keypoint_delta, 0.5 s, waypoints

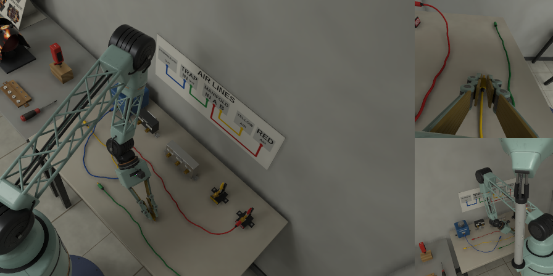R -23 1605 641, 44 67 -60, -81 0 -59, 14. Base. Camera 2455, 12 83 55, 99 -14 0

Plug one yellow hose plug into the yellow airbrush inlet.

R506469489497501500521501514 B500500500
